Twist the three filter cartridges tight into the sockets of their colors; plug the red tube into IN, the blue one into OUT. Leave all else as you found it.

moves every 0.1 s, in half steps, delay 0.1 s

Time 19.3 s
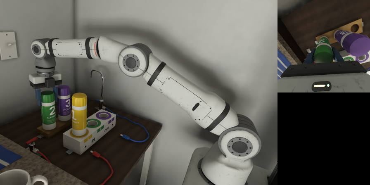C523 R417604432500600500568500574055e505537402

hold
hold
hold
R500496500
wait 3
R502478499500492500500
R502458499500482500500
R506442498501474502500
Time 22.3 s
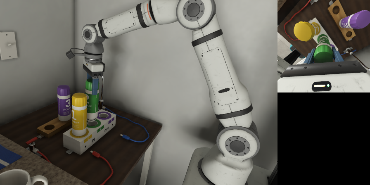C523 R464585433500600500444500583055e544494396

hold
hold
hold
R502508499
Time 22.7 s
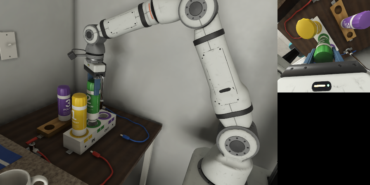C523 R465585433500600500443500582055e544494396

R502520499
R502528499
R500526500
R500524500
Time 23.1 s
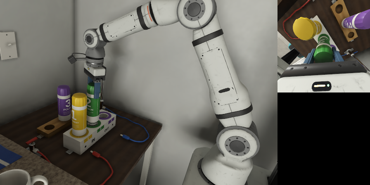C523 R465589433500600500443500582055e543495396

R500522500500502500500
R502514499500516500500
R502504499501536502500
R500502500500558500500
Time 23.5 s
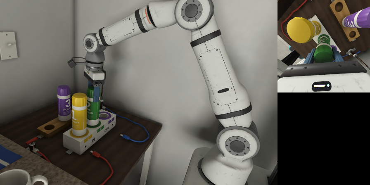C523 R465593433500600500453501588055e542495397

R502502499500576500500
R502502499500594500500
R502502499500606500500
R502500499500612500500
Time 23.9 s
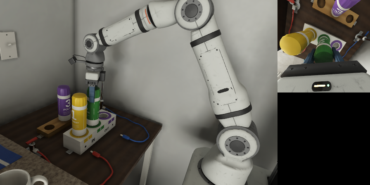C523 R465593433500600500513500599055e542496397

R502500499500614500500
R502500499500614500500
R500500497500614500500
R500498497500614500500
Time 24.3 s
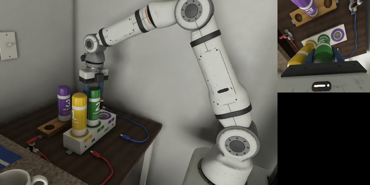C523 R465593433500600500580500559055e542496397

R500498497500614500500
R500498497500612500500
R499498496500612500500
R499496496498608501500
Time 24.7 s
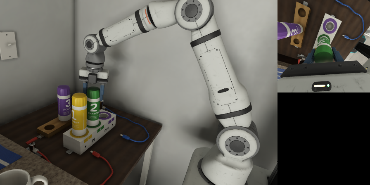C523 R465594433500600500599500484055e542496397

R499496496498602501500
R498496497498588501500
R498496497498576501500
R498496497498562501500
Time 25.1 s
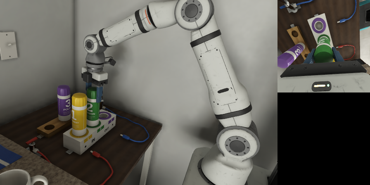C523 R466594433500600500570500429055e542496397

R498494497498550501500
R498494497498540501500
R498494497498532501500
R499494498501526502500
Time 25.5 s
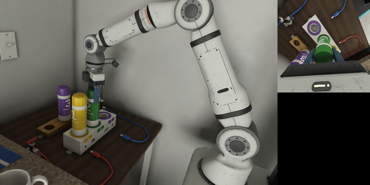C523 R465594433500600500551500414056e542496397

R500494500500518500500
hold
hold
R500496500500508500513
hold
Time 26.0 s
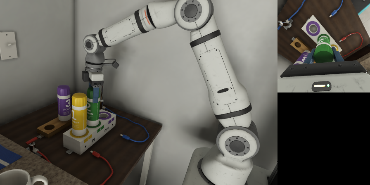C523 R465594433500600500547500412055e542496397

hold
hold
hold
hold
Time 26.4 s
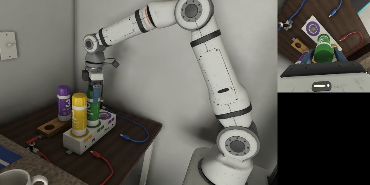C523 R465593433500600500544500410068e542496397

R502500499
hold
R502502499
hold
hold
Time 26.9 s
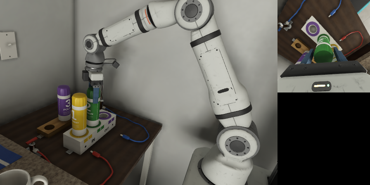C523 R465594433500600500544500410068e542496397

hold
R500488500501492502500
R500474500501482502500
R502460499500472500500
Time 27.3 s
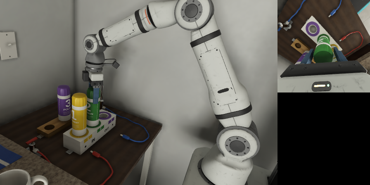C523 R465593433500600500545500411068e542495397

R502452499500466500500
R500450500500462500500
R500448500500462500500
R495454503500462500500
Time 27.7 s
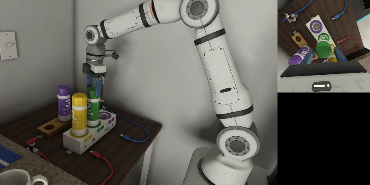C523 R465583433500600500567501426068e546493395

R486462508500460500500
R472480515499460498500
R458494520499462498500
R451500525500462500500
